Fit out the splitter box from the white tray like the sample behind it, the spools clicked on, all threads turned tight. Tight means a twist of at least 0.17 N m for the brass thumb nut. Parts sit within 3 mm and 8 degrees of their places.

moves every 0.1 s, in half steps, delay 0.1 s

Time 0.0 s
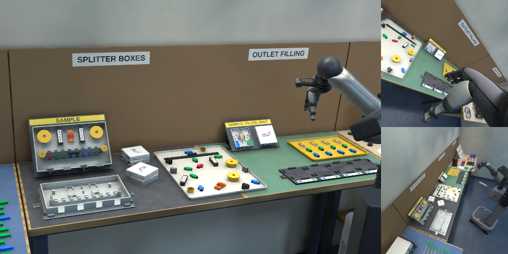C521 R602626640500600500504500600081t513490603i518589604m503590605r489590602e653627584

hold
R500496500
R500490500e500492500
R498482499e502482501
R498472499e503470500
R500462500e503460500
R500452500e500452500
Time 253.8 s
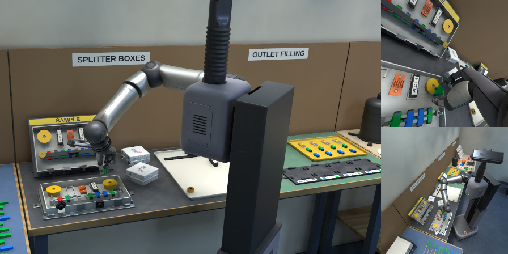C521 R432688635501600500515500599017t513519605i513559605m506538553r492535547e470608659

R410518408499418502500
R427534424499432502500
R452548449499454502500e490546461
R474546474
R492534491499490502500
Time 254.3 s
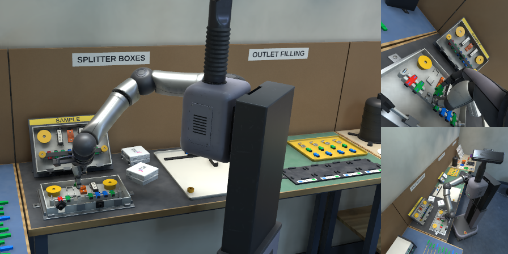C521 R416694618501600500465500594017t513519605i513559605m506538553r492535547e466614647

R498518499
R501508498
hold
R501500498
hold
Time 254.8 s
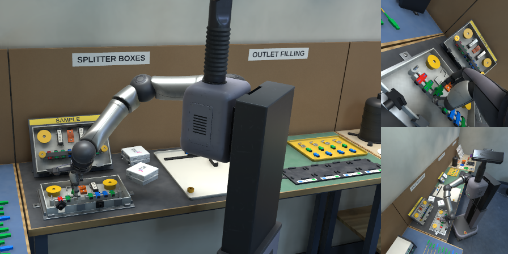C521 R415697618500600500462500593017t513519605i513559605m506538553r492535547e466616647

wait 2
R502502501
R502508501503502500500
R503510502
R502512501
R503512502503502500500
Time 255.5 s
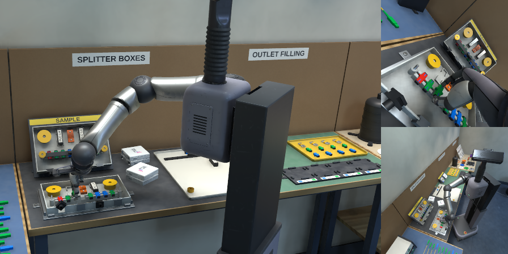C521 R415699618500600501463499593017t513519605i513559605m506538553r492535547e466617646

R503512502
R503510502
R503506502
R502504501
R499500502
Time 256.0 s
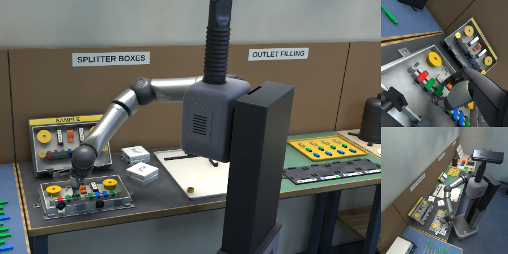C521 R415701619500600502464498593017t513519605i513559605m506538553r492535547e466618645

R498500499
R498500496
R501502496
hold
R503500500
R504500501
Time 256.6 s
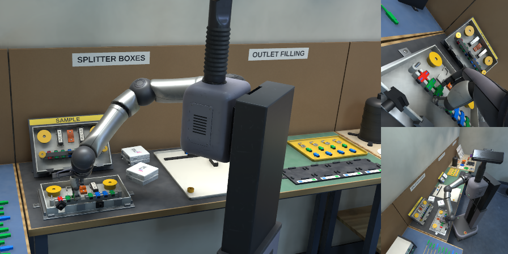C521 R415701619500600502464499593017t513519605i513559605m506538553r492535547e466619645

R502500504
R499500502
hold
R498500499
R501500496
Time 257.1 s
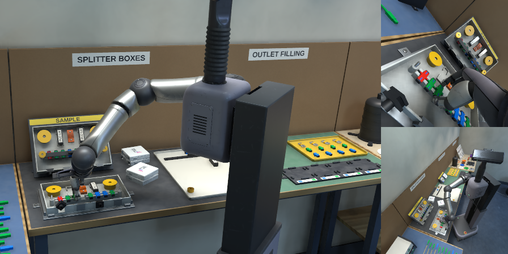C521 R415701619500600502464498593017t513519605i513558605m506538553r492535547e466619645

hold
R502500497
R503502500
R502502501
hold
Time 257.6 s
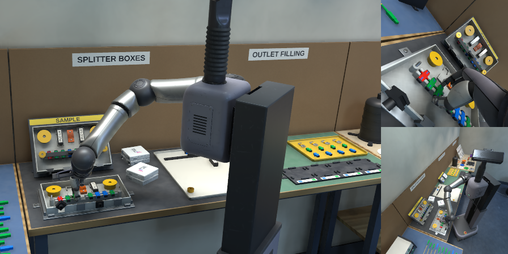C521 R415702619500600502464499593017t513519605i513559605m506538553r492535547e466619645

hold
hold
R501502498
R501504498t502511498i501490498r500501500
R501506498t500504499i500497499r500501500
Rt500499500i500501500r500499500
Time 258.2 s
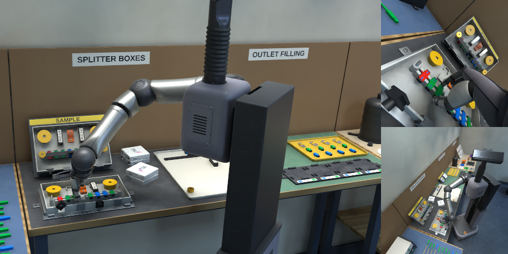C521 R415702619500600502464499593017t513519605i513559606m506538553r492536547e466619645

Rt499498500i500502500r500499500
Rt500497500i501503500
Rt500496500i500504500
Rt500495500i500505500m500499504r500499504
Rt500497500i499503500m500499506
